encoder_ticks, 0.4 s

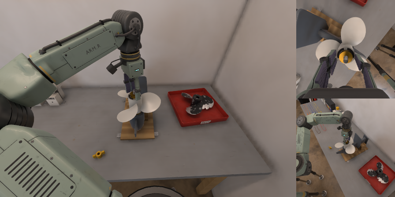R joints -77 112 68 106 -118 -103 14, 630 134 276, 0 0 -100, -76 -65 0, 54. Torso joints 618. Base. Head 9 41. Camera 239 13 596, 74 12 -66, 16 -99 0
1171,3321,2826,3250,709,874,2204,54,618,0,0,2048,2150,2518

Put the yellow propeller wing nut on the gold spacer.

1146,3348,2767,3205,672,813,2233,60,618,0,0,2048,2149,2518
